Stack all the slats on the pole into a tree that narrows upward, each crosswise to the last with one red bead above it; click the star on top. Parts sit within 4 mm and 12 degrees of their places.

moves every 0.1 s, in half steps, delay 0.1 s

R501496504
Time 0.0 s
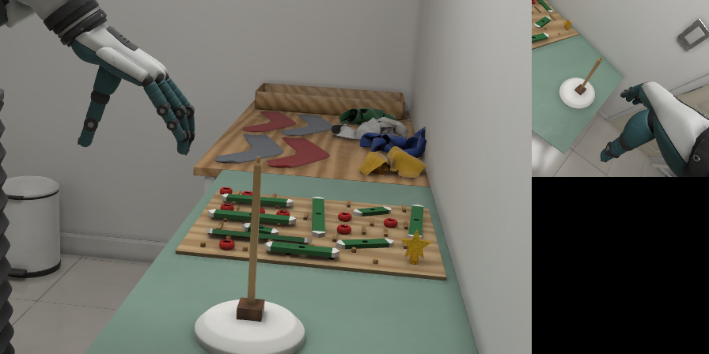C517 R464557468500600500600500504096t515488623i521606624m504606625r487607622l472604602e373546442

R501504504
R501518504e494508493
R500536502e491518488
R500552502e490524484
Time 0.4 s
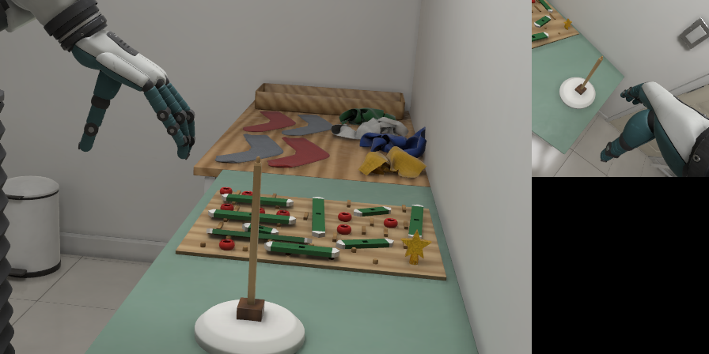C517 R464560468500600500600500504096t515488623i521606624m504606625r487607622l472604602e373547442

R502548501e489516480
R501542504500500500500e489506478
R499534504e485488473
R499522504e482456467
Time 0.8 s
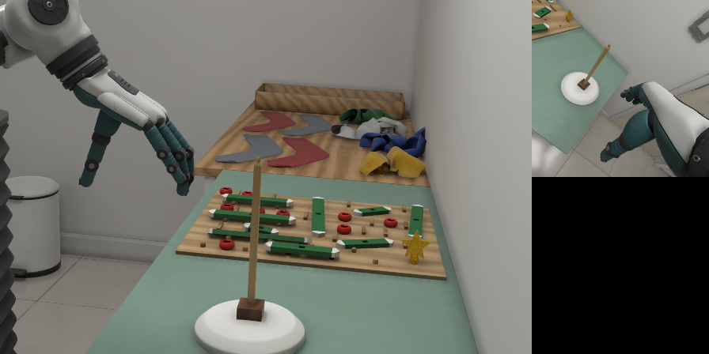C517 R464571467499600500600501504096t515488623i521606624m504606625r487607622l472604602e371552438

Re483440469
hold
hold
hold
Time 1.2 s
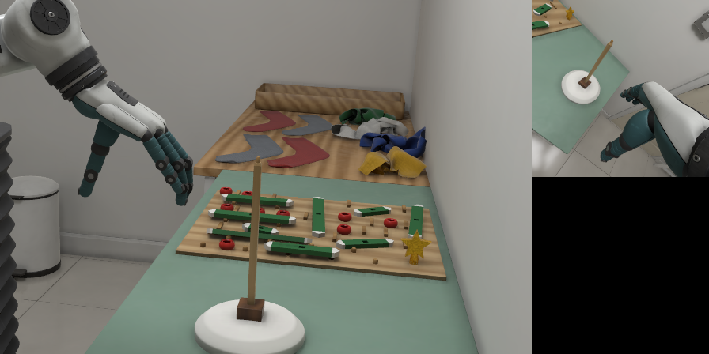C517 R464573467500600500600500504096t515488623i521606624m504606625r487607622l472604602e368543433

hold
hold
R502496501
R509494496501504498500
R519492485503510493500
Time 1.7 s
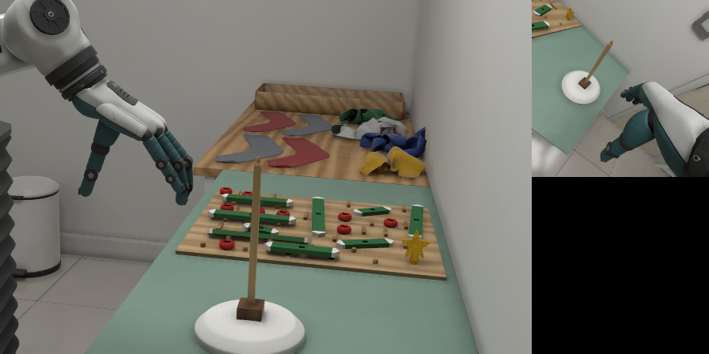C517 R464573467500600500600500504096t515488623i521606624m504606625r487607622l472604602e368544433

R530490470506518490500
R540486460507524488500
R546486452511530487500
R550492449513534487500
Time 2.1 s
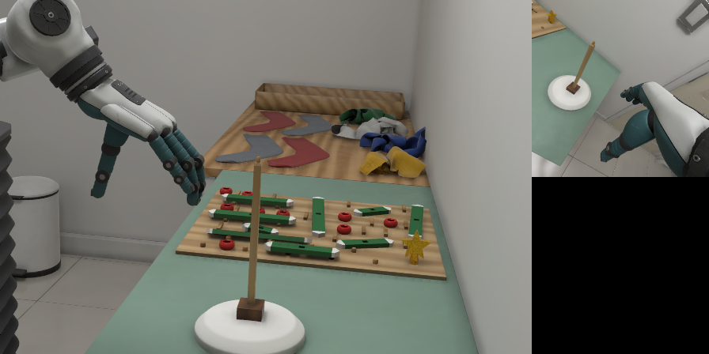C517 R470571462506600504600494492096t515488623i521606624m504606625r487607622l472604602e370550435

R551498447516536488500
R551504453518538490500
R549512464519538494500
R548518477518534496500
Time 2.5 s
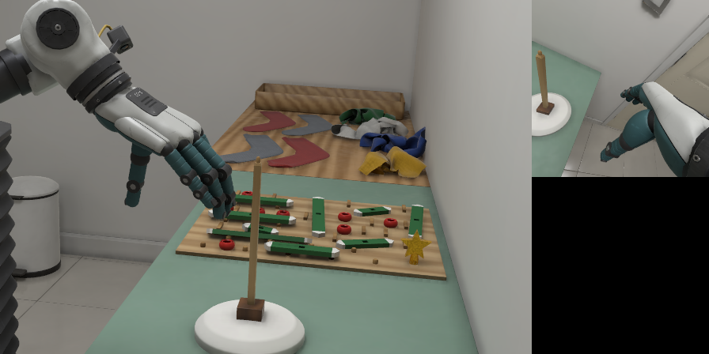C517 R481571451516598513594489467096t515488623i521606624m504606625r487607622l472604602e379564443

R545522490518530498500
R541522501516526500500
R535520508515522503500
R528516514513516503500
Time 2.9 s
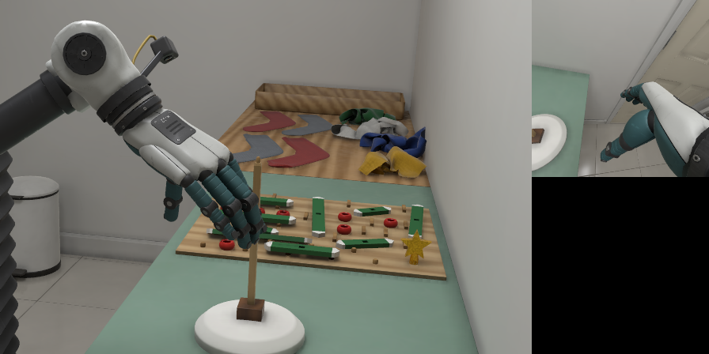C517 R491575448521595522584494446096t515488623i521606624m504606625r487607622l472604602e391574456

R522510513509512502500
R513506511504508501500
R504500507502504501500
hold
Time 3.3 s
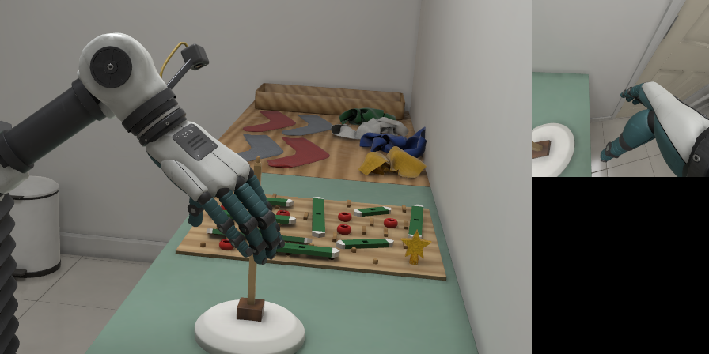C517 R496579451521594527579500439096t515488623i521606624m504606625r487607622l472604602e398577464

hold
hold
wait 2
R497494505
hold
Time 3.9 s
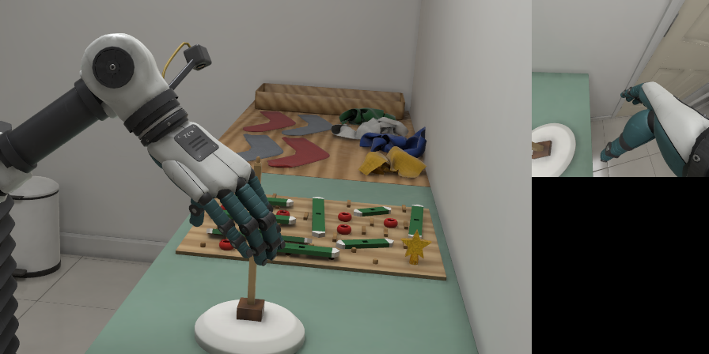C517 R496579451521594527579500438096t515488623i521606624m504606625r487607622l472604602e399577464

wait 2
Rm500499500
Ri498500500m500485500r500492501l500499501
Ri496500500m500453485r500462496l502480507
Ri495500500m501445465r502437471l505448498
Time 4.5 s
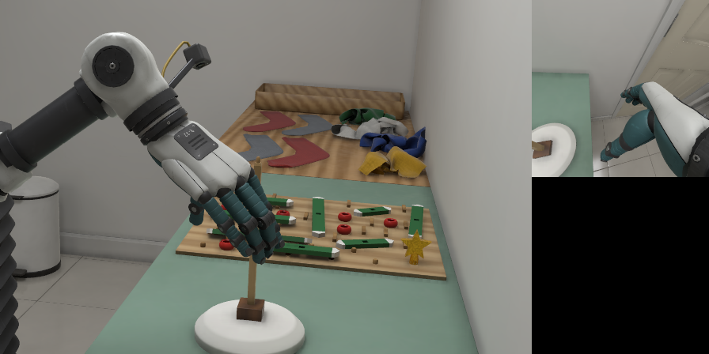C517 R496578451521594527579500438096t515488623i520606624m504596625r487601622l472603603e399577464

Rm502459453r502447450l507438471
Ri498500500m502483465r502474452l505459452
Rm501495483r501496473
Rl500500483
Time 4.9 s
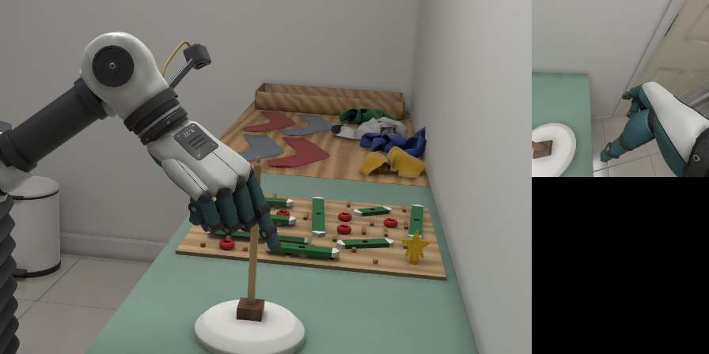C517 R496578451521594527579500438072t515488623i516604624m506545580r489540576l479538578e399577464

Rr500500497
R505496505t500511501i500489501m500500499l501501498
R518494508r500500499
R541494517500498500500t500514501i500487501
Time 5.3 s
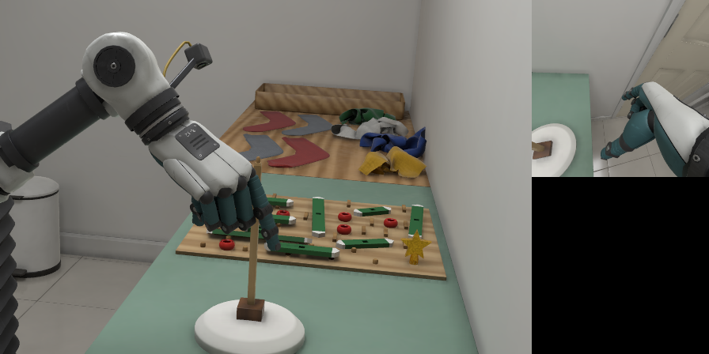C517 R497578451521594527579500438062t515494624i515598625m506544575r490540566l479539560e399577464

R564494530500496500500t500512500i500487500
R581496547502496500500t500513500i500487500
R586494562502496500500t500513500i500488500
R579494574500496498500t500512500i500489500
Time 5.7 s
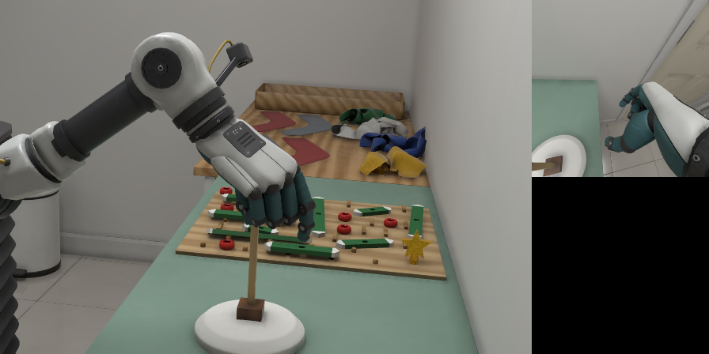C517 R510578458520594529580502440038t515510624i516582625m506544574r490540566l479539560e412575477

R569494585500496498500t500509500i500495500
R554494592500496498500t500502500i500496500
R542492595500496500500t500502500
R528494584i500497500
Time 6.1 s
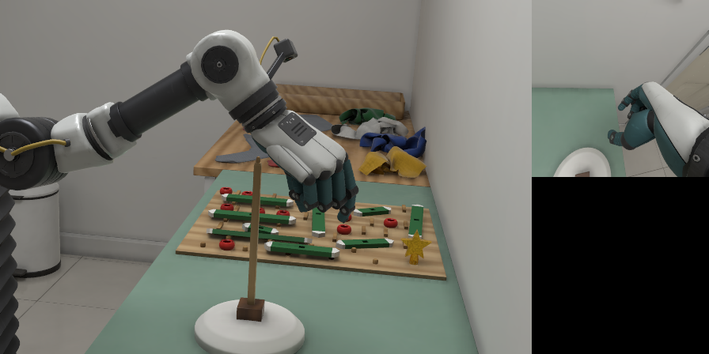C517 R524578475519593530582501443025t515519625i516575625m506544574r490540566l479539560e424569493

R516496560502498500500t500508499i500491499m500500498r500500498l500500498
R506498534t500503499i500497499m500500499r500500499l500500499
Rt500499500i500502500m500500501r500500501
Rl500500501
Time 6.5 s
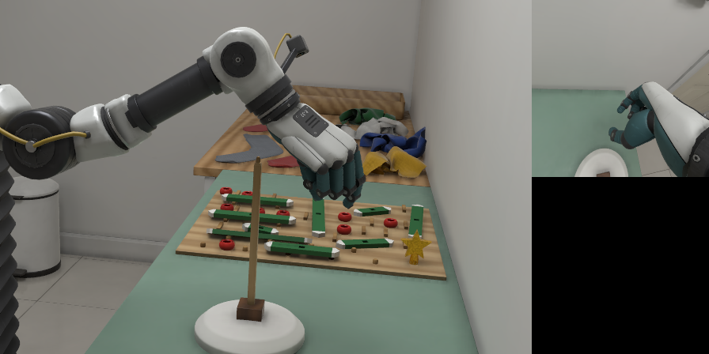C517 R528578486519593531583502444018t515523624i516569625m506544573r490540565l479539559e427567502

Ri499503501m500500501r500500501
hold
R497496503 B500500501
B501503507
B502509520
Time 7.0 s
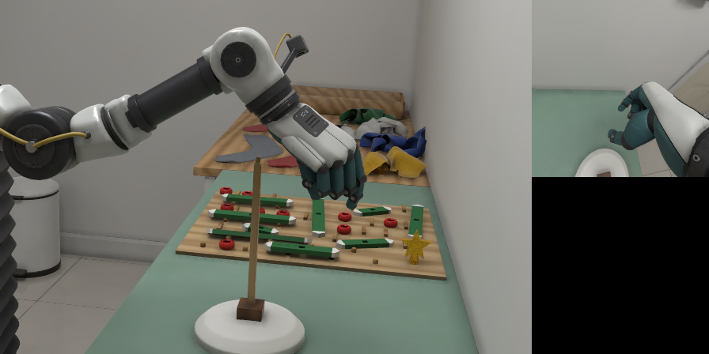C517 R528578487519593531583502444023t515520624i515573626m506543574r490540566l479539560e427567502

B503517536
B504523550
B505528561
B506532569
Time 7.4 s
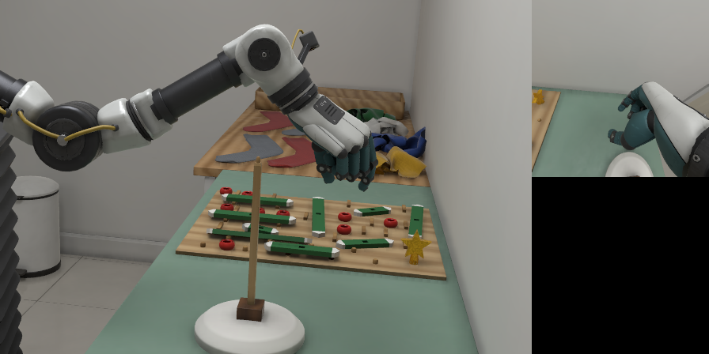C517 R536578515515593533589502454023t515520624i515573626m506543574r490540566l479539560e433567516

B506534575
B506535576
B506535576
B505533571
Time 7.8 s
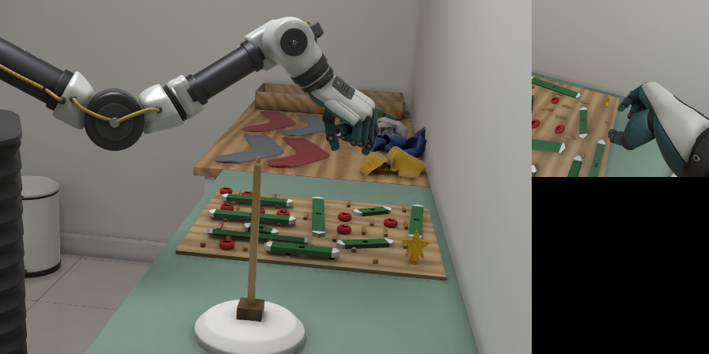C517 R542578570508593535596502474023t515520624i515573626m506543574r490540566l479539560e441567549

B504529564
B504524554
B504518541
B503511526
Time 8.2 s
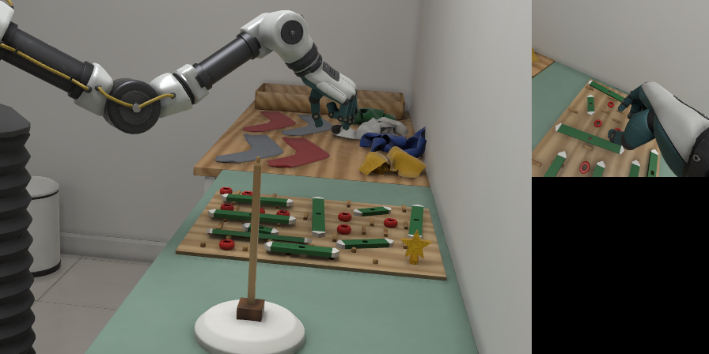C517 R538577615502593536600502491023t515520624i515573626m506543574r490540566l479539560e443567578

B501505511
hold
hold
hold
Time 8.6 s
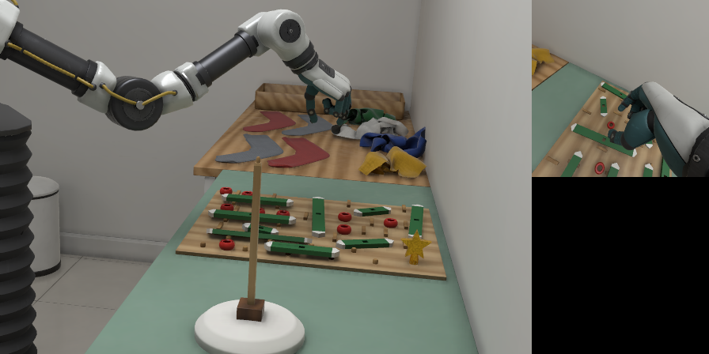C517 R537578623500593536600502494023t515520624i515573626m506543574r490540566l479539560e442567586

hold
hold
hold
hold
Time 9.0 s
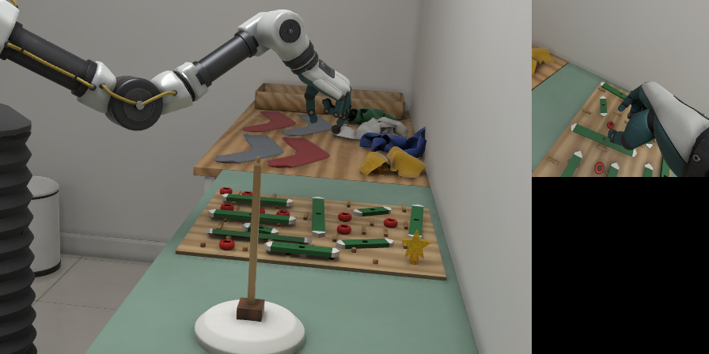C517 R537578623500593536600502494023t515520624i515573626m506543574r490540566l479539560e442567586

hold
R498508500
R498526500
R499554502
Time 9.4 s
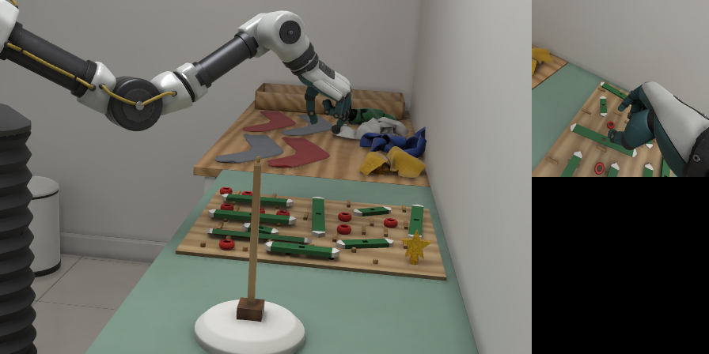C517 R537579623500593536600502494023t515520624i515573626m506543574r490540566l479539560e442567586

R500576502498500499500
R502592501
R502598500498502499500
R500598500
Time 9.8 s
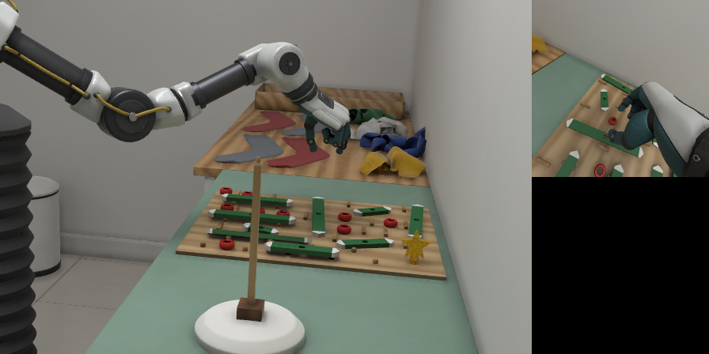C517 R538596623501594535600502494023t515520624i515573626m506543574r490540566l479539560e439572585

R500588502500502498500
R500564502
R498538500
R498516499
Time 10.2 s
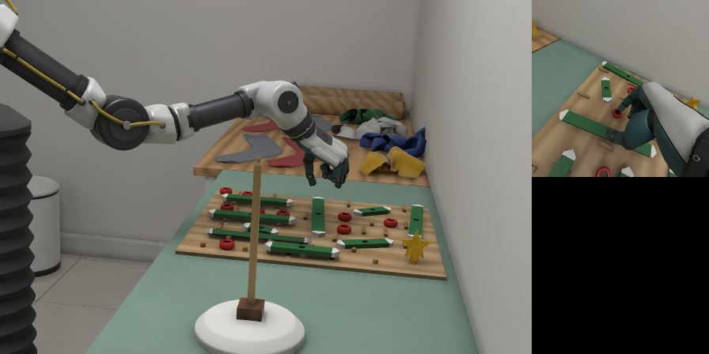C517 R538612623501594535600501493023t515520624i515573626m506543574r490540566l479539560e436576584

hold
R498494500
hold
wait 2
R493504504498500499500t500504500i500495500
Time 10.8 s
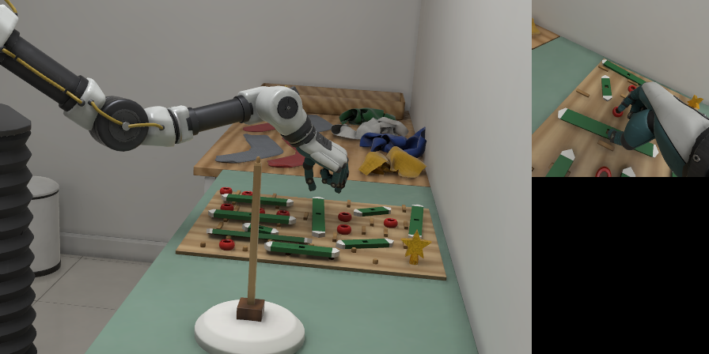C517 R538614623502594535600501493023t515520624i515573626m506543574r490540566l479539560e436577584

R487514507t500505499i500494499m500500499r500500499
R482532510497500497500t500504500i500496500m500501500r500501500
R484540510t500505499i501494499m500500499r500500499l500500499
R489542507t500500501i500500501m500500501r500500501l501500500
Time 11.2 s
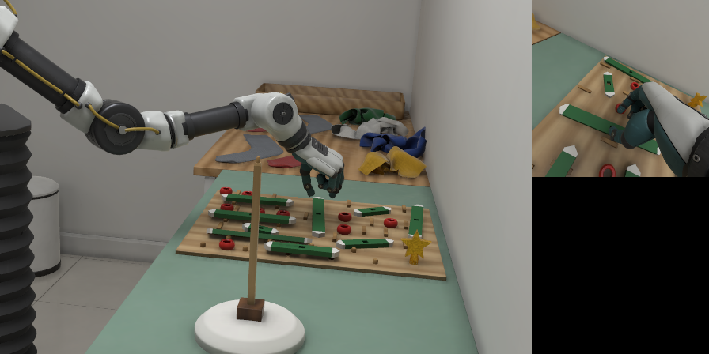C517 R536619624503594533600499493016t515525624i515569625m506544574r490540566l479539560e434579585

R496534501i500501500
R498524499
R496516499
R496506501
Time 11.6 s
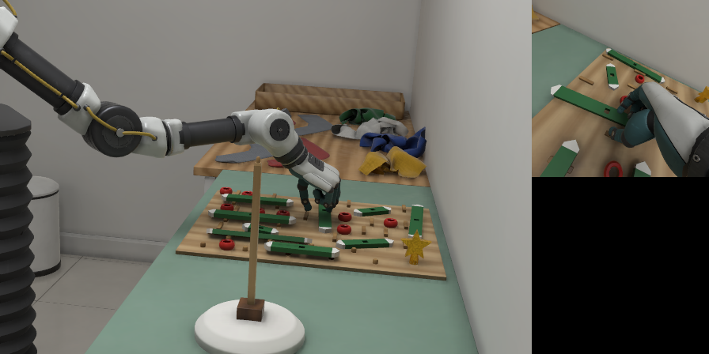C517 R536626625503594533600499493016t515524625i515569625m506543575r490540567l479539560e433580585

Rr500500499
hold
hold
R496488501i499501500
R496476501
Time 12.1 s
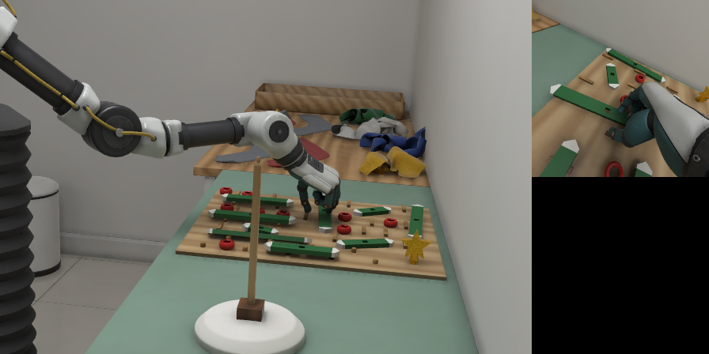C517 R536626625504594533600498493016t515524625i515568625m506544575r490540566l479539560e433580585

R498460500500500502500
R500454500501500506500
R506462499501500514500
R510476498501500522500
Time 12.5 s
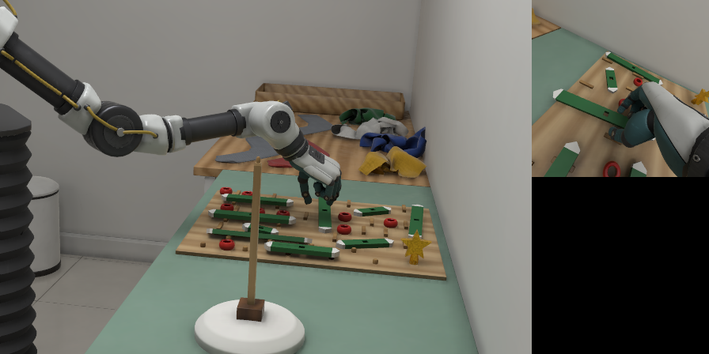C517 R536622625503594533600500493017t515524625i515569625m506544575r490540566l479539560e434579585

R511488495502500528500
R511488495503500530500
R509490496502500526500
R501488498502498518500
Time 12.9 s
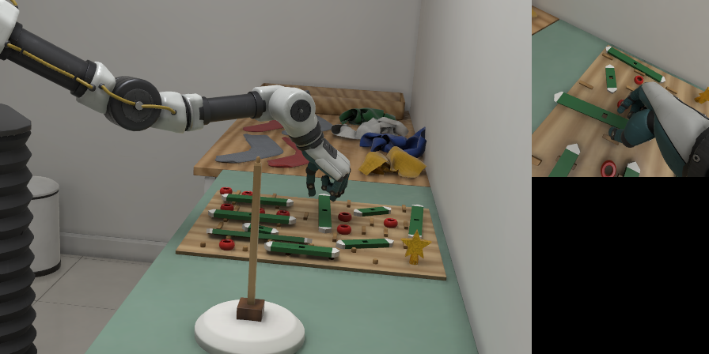C517 R538618624487593535598516493017t515524625i515569625m506544575r490540566l479539560e443565587

R493492497
R491496496499500502500
R491498498
hold
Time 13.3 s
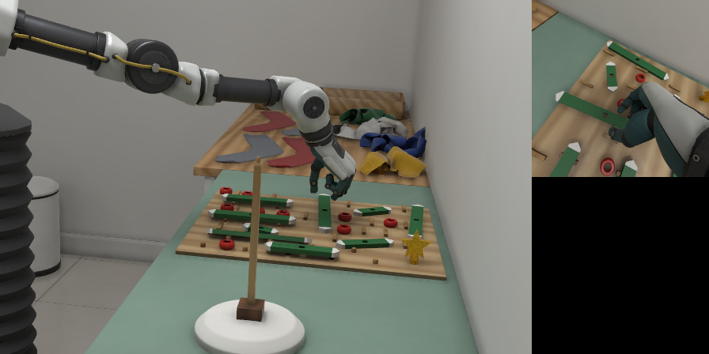C517 R538617624477591536596527494017t515524625i515569625m506544575r490540566l479539560e449550590

hold
hold
hold
R495498505501500494500t500498499i500502500
R494500512499500488500
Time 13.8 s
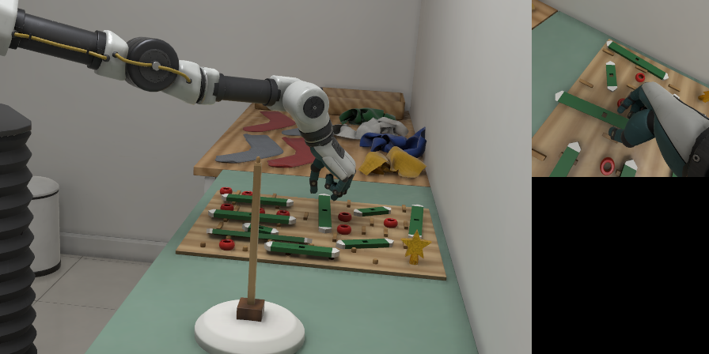C517 R538617624477591535596527494017t515524625i515569625m506544575r490540566l479539560e449550590

R492506520499500478500t500498500
R494506528497502470500
R495512530499502467500
R498512527500500471500
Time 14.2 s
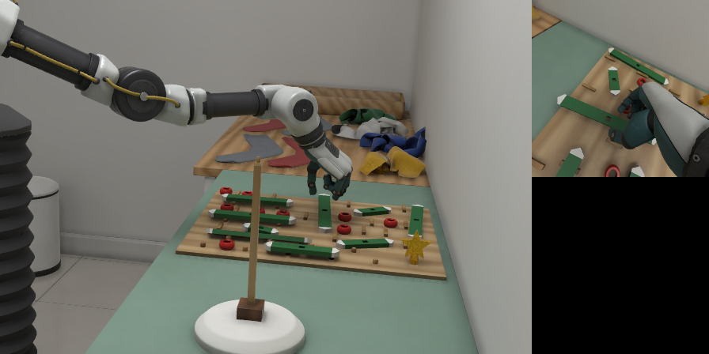C517 R539619628490593534599514493020t515522624i515571625m506544575r490540566l479539560e442566589

R498522517500500482500
R497530507
R496530501
R498520500500500498500
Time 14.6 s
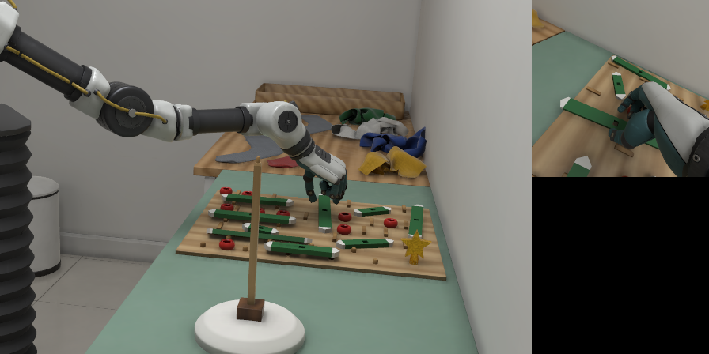C517 R539624631503594534600500493020t515522625i515571625m506544575r490540566l479539560e437571591

R496508501
hold
R496496499
hold
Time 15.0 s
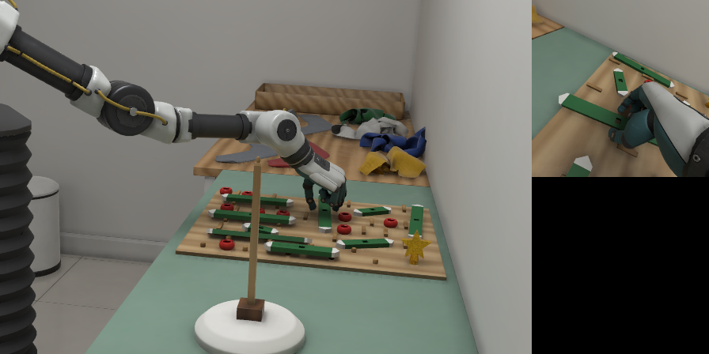C517 R539627631503594534600499493020t515522625i515571625m506544575r490540566l479539560e437571591

hold
Rt500506500i500495500
hold
Rt500506500i500495500
Rt500505500i500495500
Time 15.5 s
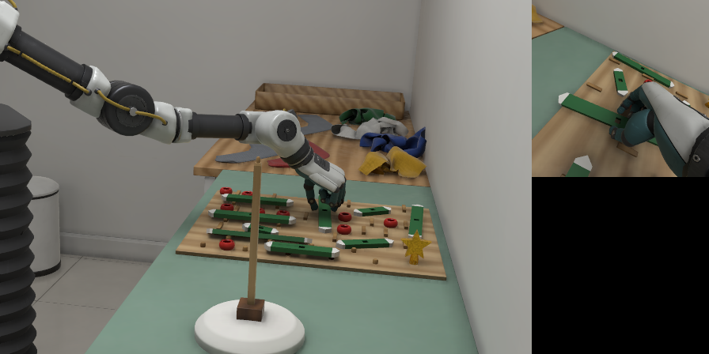C517 R539627631503594534600499493013t515527625i515567625m506543575r490540566l479539560e437571591

Rt500505500i500495500
Rt500505500i501495500
Rt500502499i500497499
Rt500506498i501494498m500500498r500500499l500500499
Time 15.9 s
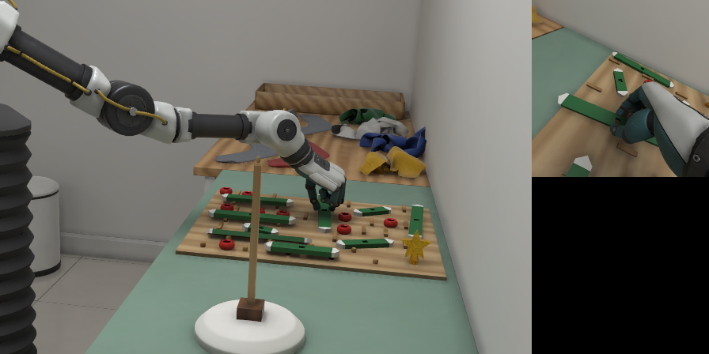C517 R539627631503594534600499493006t515532625i516562626m506543575r490540566l479539560e437571591

Rt500509498i501491498m500500497r500500497l500500497
Rt500508498m500500497
Rt500507498i501492498m500500497r500500497l501500497
Rt500509497i501491497m500500497r500500497l501500498
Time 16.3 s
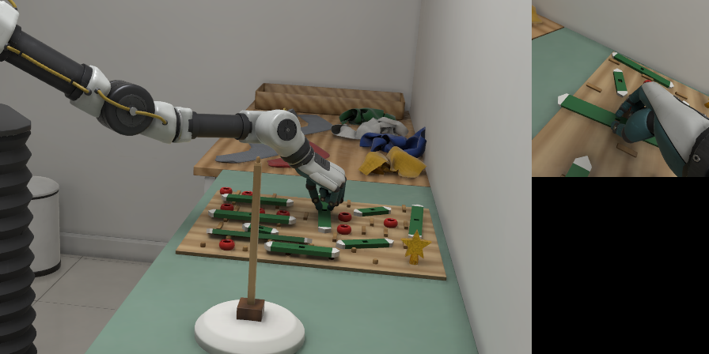C517 R540627631503594534600499493001t516535624i516559625m506544571r490540563l479539557e437571591

Rt501510497i502489496m500500497l500500498
Rt501512496i502488495m500500497r500500497l500500498
R496488499t501513496i502487495m500500497l500500498
R496474499t501514495i502486495m500500497r500501497l500501498
R498446499t501513496i502488496m500500497l500501498
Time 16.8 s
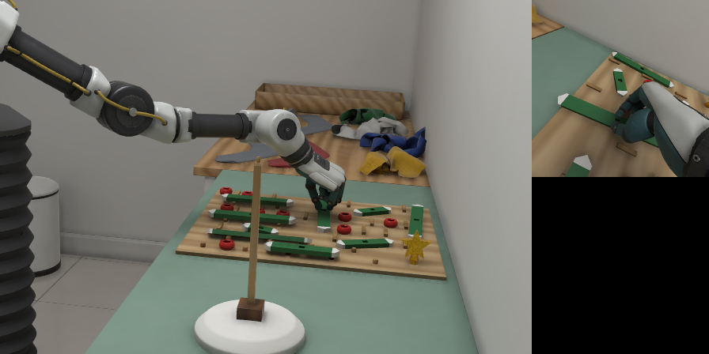C517 R539626631503594533600499493001t516535624i516559625m507544567r490540559l479540554e437571591

R496424493500498500500t500508498i501493498m500500497l500501498
R494410475500496500500t500506498i501494498m500501498r499501499
R492408457500492500500l500501499
R491406443500488500500r500501499
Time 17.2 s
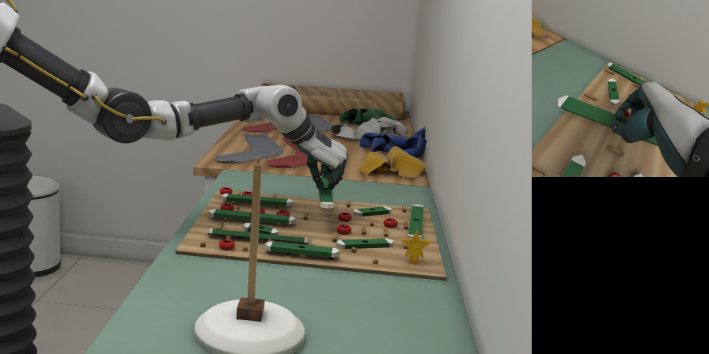C517 R539612628503594533600499494002t515535624i516559625m507544564r490541557l478541552e436574588

R489410437500486502500t501508497i501492497r500501499
R491410432500486502500t501510497i502490497m500500499
R491410432500486500500t501512496i502489496r500501499
R489410433500486500500t501514495i502487495
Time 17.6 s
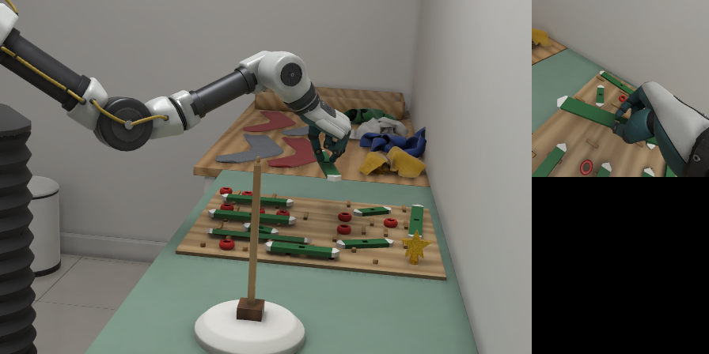C517 R537594615499594534600500504002t515535624i516559625m507545563r490542556l478542551e439576578

R489410433500486500500t502515494i502485494
R489410435500486502500
R491410432500486502500t502513496i502488496
R491410432500486502500t501511497i501490497
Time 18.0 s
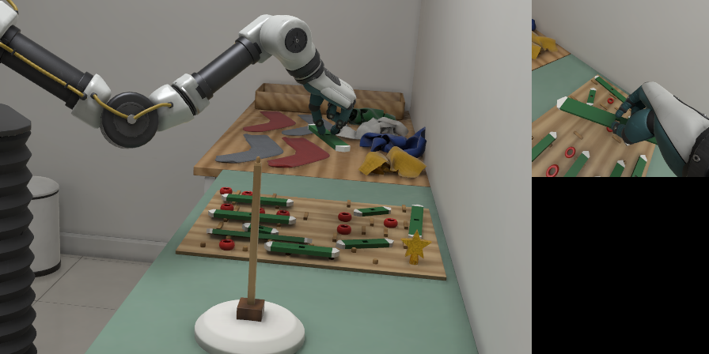C517 R535577601496594534599500513002t515535624i516559625m507545563r490543556l478542551e444572566

R489410433500488500500t501506498i501495498
R490414439500488500500
R489424445500488500500
R492442459m500500501
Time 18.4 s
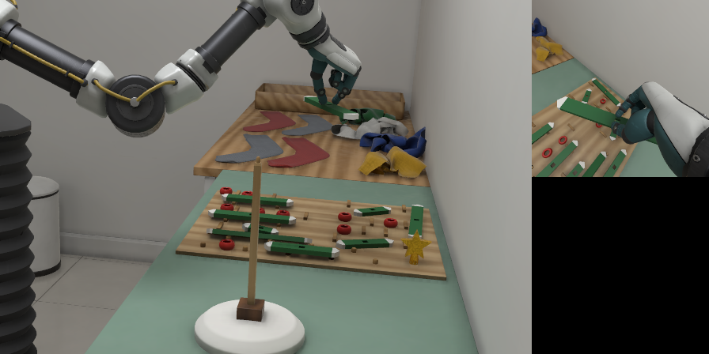C517 R534560588493594533598500522002t515535624i516559625m507545563r490543556l478542551e449563555

R494462473500494500500
R495480489
hold
hold
